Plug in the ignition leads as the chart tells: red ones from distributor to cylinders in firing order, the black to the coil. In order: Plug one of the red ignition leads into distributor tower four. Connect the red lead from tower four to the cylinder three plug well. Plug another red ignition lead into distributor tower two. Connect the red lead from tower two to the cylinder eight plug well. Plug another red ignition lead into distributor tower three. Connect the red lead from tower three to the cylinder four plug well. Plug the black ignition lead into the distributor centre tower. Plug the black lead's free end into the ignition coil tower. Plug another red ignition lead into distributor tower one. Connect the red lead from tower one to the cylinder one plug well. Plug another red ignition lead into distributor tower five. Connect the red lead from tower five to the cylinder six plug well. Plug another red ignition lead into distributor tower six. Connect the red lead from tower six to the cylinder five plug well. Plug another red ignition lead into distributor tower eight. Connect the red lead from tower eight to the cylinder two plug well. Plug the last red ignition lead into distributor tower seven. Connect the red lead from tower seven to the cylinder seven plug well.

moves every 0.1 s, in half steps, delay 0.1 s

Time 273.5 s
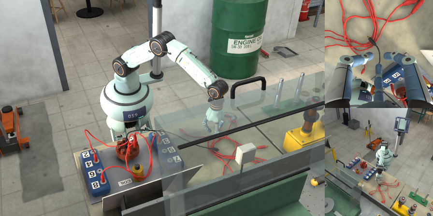C537 R558777564500600500422500437029t500476645i519511645m481511645e496682615

R508502504500418500500t500498501i503502501m497502501
R508504504500416500500m494503503
R508504504500418500500
R510504504502418502500
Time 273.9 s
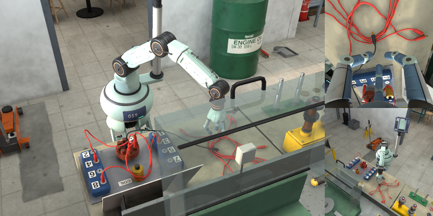C537 R560778565500600499474500403033t500475646i521512646m479512646e497682615

R510502504500420502500
R508504506500420500500
R508504506500418500500
R508504506500418500500
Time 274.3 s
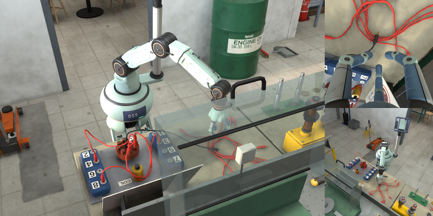C537 R562779566500600500535500406034t500475646i521513646m478512647e498684615

R508504506500418502500
R508504508500418502500
R508502508502418500500
R508502508502418500500
